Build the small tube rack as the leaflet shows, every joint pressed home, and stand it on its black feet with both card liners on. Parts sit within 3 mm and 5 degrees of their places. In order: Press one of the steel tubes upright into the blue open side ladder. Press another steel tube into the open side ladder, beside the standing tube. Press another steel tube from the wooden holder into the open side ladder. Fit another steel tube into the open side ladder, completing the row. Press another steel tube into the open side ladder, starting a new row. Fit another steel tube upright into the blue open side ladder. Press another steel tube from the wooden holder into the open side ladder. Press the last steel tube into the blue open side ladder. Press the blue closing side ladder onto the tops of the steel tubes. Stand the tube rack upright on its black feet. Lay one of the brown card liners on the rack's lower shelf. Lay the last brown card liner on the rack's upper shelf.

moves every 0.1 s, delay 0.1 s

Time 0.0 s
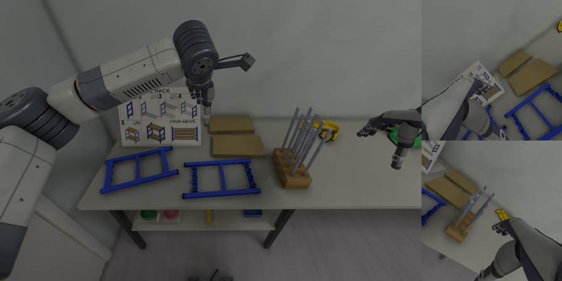C541 R609576331500600500499500600096t515488623i521606624m504606625r487607622l472604602e641540231 L497569363500600500501500400096t515512623i521394624m504394625r487393622l472396602e421545315

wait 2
Li501500500r500511501l500502501
Li502500500m501500500r500542494l502524507
Li502500500m502500500r502563467l506554496
Lr503549448l507560468
Ll505537455
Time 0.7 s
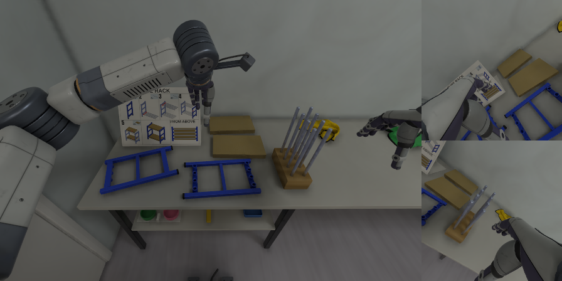C541 R609575331500600500499500600096t515488623i521606624m504606625r487607622l472604602e641540231 L497569363500600500501500400096t515512623i523395624m505394625r489451601l476439605e421545315

Ll501510466
hold
Lr500500498l500498495
Lr500499496l501499497
Ri501500500r500489501l500498501
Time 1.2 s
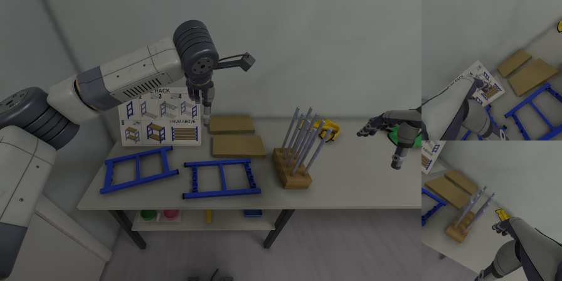C541 R609575331500600500499500600096t515488623i521606624m504606625r487607622l472604602e641540231 L497569363500600500501500400096t515512623i523394624m506394625r490460570l478461562e421545315

Ri502500500m501500500r500458494l502476507 Lr500500498l500500499
Rm502500500r502437467l506446496 Lr500500499
Rm502500500r503451448l507440468
Ri501500500l505463455
Rl501490466
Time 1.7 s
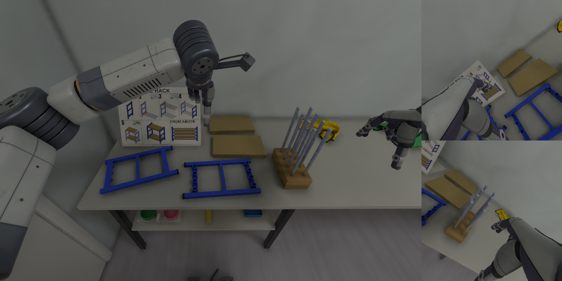C541 R609575331500600500499500600096t515488623i523606624m506606625r490540580l478540585e641540231 L497569363500600500501500400096t515512623i523394624m506394625r490460566l479461560e421545315

hold
Rt500501500i500499500m500499500r500501495l500501494 Lt500499500i500501500m500501500
Rt500512501i500485501m500488500 L492504497500501500500t500488501i500515501m500512500
Rt500512501i500485501 L478510492500503500500
Rt500514501i500488500m500488500 L463517486500504500500t500486501i501513500m500512500
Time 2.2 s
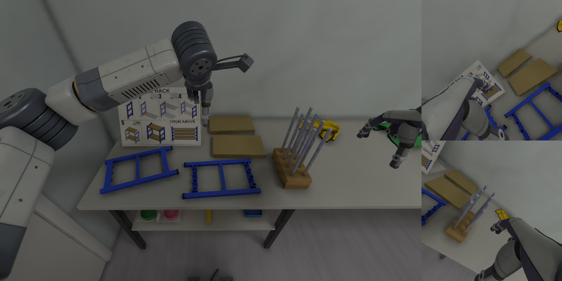C541 R609576331500600500499500600087t515495624i524595626m506599625r490540567l479539560e641540231 L495570362500600500500500400087t515505624i523405626m506401625r490460566l479461560e419545314

Rt500513500i500489500m500488500 L454521482500505500500t500489500i501511500m500512500
Rt500513500i500488500m500488500 L450523481500506500500t500488500i500512500m500512500
Rt500513500i500488500m500488500 L449523480500507500500t500488500i500512500m500512500e445515468
Rt500511500i500488500m500488500 L450523481499506500500t500489500i500511500m500512500
Rt500510500i500488500m500488500 L450523480499506500500t500490500i500505500m500511500
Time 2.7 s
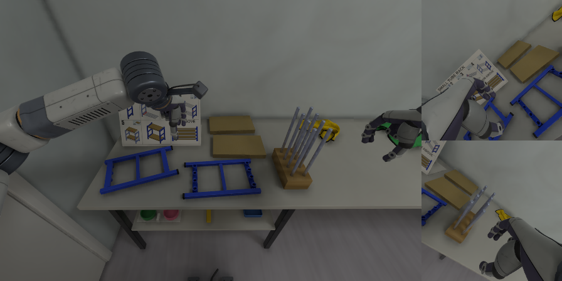C541 R609575331500600500499500600048t515515625i524577625m506580625r490540566l479539560e641540231 L473580353500600501490501400050t515486625i524423625m506420625r490460566l479461560e397554304

Rt500509500i500495500m500488500 L450524480499506500500t500498500i500504500m500505500
Rt500508500i500495500m500495500 L449523480500506500500t500497500m500503500
Rt500503500m500495500 L449523481500506500500t500497499i500503499m500502499
Ri500499500m500499500 L449523480500507500500t501484497i499508499m500508498r500500498l500500498
Rt501510497i499494498m500493498r500500499l500501499 L450524480500507500500t500494499i500503500m500503499r500500499l500500499
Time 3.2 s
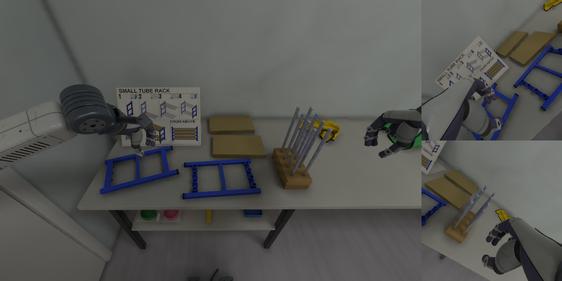C541 R609575331500600500499500600025t515526625i524566626m506567626r490540566l479539560e641540231 L448591343500600500480500402033t515478624i524430625m506429625r490460566l479461560e374560281

Rt500502499i500498499m500499499r499500500l500501500 L450523481500506500500t500503501i500497501m500498501r500500501l501500500
Rt501510498i500494499m500495499r500500498l500500499 L449524481499506500500r500500501l500500501
Rt501516495i499492498m500493497r500500497l501500497 L450523481499506500500l500500501
Rt502519494i499491498m500491497 L455521482500505500500
Rt499490503i501506502m500505502r500500502l500500502 L462517485500504500500
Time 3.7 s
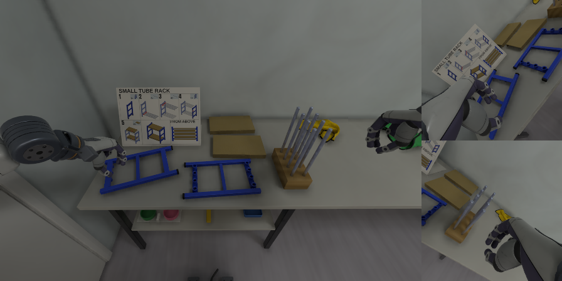C541 R609575331500600500499500600001t516542620i523557623m506558623r490540564l479539557e641540231 L424603334500600500470500405034t515478624i524429626m506429625r490460566l479461560e362558251

Rr500500502l500500502 L475512490500503501500
Rr500500502l500500502 L488506496
hold
hold
hold
